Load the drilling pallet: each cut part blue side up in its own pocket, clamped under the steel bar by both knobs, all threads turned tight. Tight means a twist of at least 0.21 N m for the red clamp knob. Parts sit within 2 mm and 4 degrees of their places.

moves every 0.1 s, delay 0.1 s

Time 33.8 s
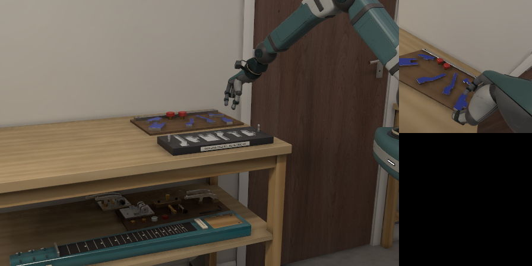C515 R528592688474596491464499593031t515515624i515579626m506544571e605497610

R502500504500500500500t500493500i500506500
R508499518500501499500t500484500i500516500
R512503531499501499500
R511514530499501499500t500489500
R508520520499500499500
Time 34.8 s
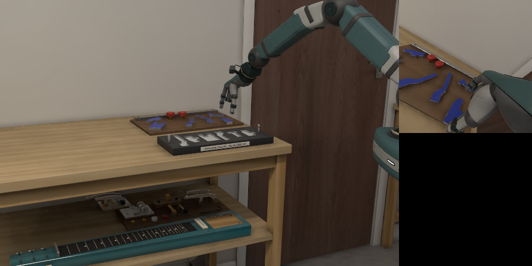C515 R525597701477597491465500594056t515498625i515595626m506544574e600506619

R500517499500500500500
R500520499
R500518500
R500514499
R500510499
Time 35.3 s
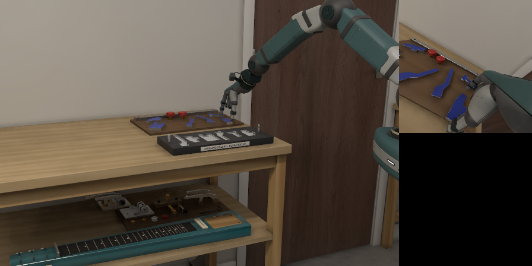C515 R526605701477597491465500594056t515498625i515595626m506544574e599510621

hold
R500502500
hold
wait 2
R500500500t500505500i500495500
Rt500511500i500489500
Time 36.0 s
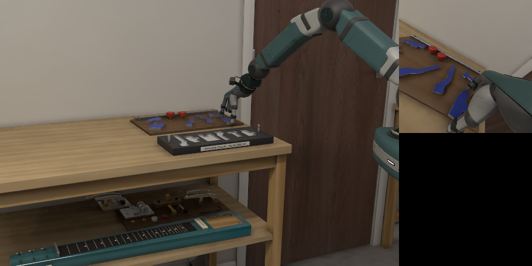C515 R526607701477597491465500594053t515500625i515592626m506544574e598510621

Rt500511500i500489500
Rt500511500i500489500
Rt501500500i500499500
Rm500500498
Rt500501500m500500497
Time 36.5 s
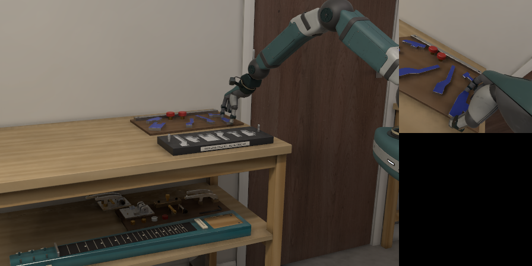C515 R526607701477597491465500594046t516505625i515587626m506544574e598510621

R500500500501503502500i500498500
R501500500501506505500t499503500m500500498
R501500499502508507500
R501500499502508506500m500500499
R501500499501505504500
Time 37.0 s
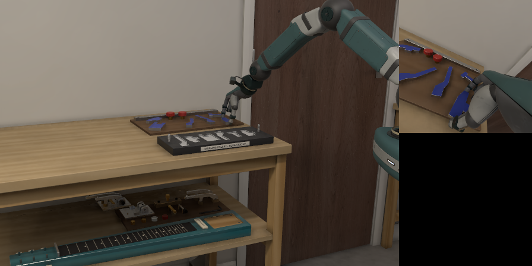C515 R526607701468594492474500597045t515505624i515587625m506544571e599510621

hold
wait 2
Rt500506500i500493500
Rt500512500i501488500m500500498
Rt501516499i502484499m500500497
R500499500t501516499m500500497
